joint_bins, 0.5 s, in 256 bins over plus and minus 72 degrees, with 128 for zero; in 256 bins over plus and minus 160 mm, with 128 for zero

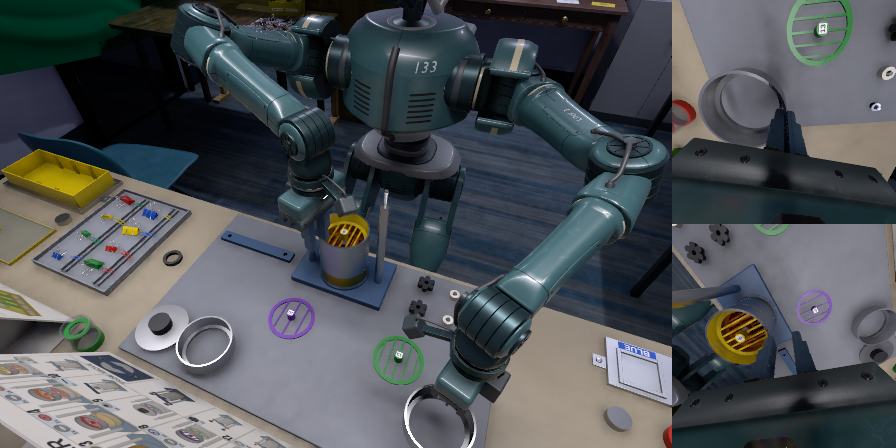R joints 116 14 -111 89 -64 77 -8, 457 -19 184, 0 1 -100, 97 -25 0, 23. L joints 97 35 -109 65 -78 78 -79, 585 270 85, 0 0 -100, -95 30 0, 3. Torso joints 347. Base. Camera 859 208 672, -64 -30 -70, -41 91 -2

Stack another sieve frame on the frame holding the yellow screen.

112 136 125 104 118 130 72 54 141 126 133 160 130 136 161 0 128 128 128 128
